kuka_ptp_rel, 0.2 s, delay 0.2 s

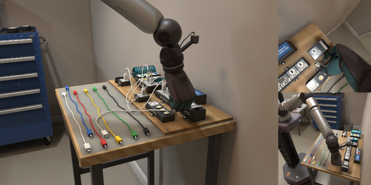R joints 8 67 -26 64 40 45 32, 663 -190 873, 3 57 -82, 32 -78 -54, 8, tips 15 30 124, 15 63 125, 7 43 74, -10 40 66, -22 39 60. Torso joints 751. Base. Camera 265 -842 1190, 36 87 -34, 92 -39 -2

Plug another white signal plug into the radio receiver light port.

PTP_REL {A1 -0.27, A2 0.11, A3 0.37, A4 0.97, A5 0.23, A6 -1.09, A7 -0.28}
GRIP(7.8)
